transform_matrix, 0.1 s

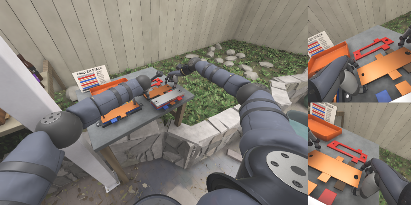R 660 -409 15, -3 29 -96, 99 16 1, 35, tips 15 12 124, 15 79 125, 6 44 63, -10 42 56, -22 41 51. L 630 -223 16, 6 -28 -96, -99 -16 -1, 35, tips 15 -12 125, 15 -79 125, 7 -45 62, -10 -43 56, -22 -42 51. Base. Camera 125 -36 468, 66 -32 -69, -43 -90 0
right matrix: -0.154 0.988 -0.033 0.660 0.943 0.157 0.293 -0.409 0.294 0.014 -0.956 0.015; gripper: 0.035; thumb: 0.015 0.012 0.124; index: 0.015 0.079 0.125; middle: 0.006 0.044 0.063; ring: -0.010 0.042 0.056; little: -0.022 0.041 0.051
left matrix: 0.149 -0.987 0.059 0.630 -0.945 -0.160 -0.284 -0.223 0.290 -0.013 -0.957 0.016; gripper: 0.035; thumb: 0.015 -0.012 0.125; index: 0.015 -0.079 0.125; middle: 0.007 -0.045 0.062; ring: -0.010 -0.043 0.056; little: -0.022 -0.042 0.051
base: 0.000 0.000 0.000

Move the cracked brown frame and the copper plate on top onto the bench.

right matrix: -0.153 0.988 -0.034 0.660 0.944 0.156 0.292 -0.409 0.293 0.013 -0.956 0.014; gripper: 0.020; thumb: 0.016 0.021 0.123; index: 0.016 0.071 0.124; ring: -0.011 0.042 0.056; little: -0.021 0.041 0.051
left matrix: 0.149 -0.987 0.059 0.629 -0.946 -0.160 -0.283 -0.223 0.289 -0.014 -0.957 0.015; gripper: 0.020; thumb: 0.015 -0.020 0.123; index: 0.016 -0.070 0.124; middle: 0.007 -0.044 0.063
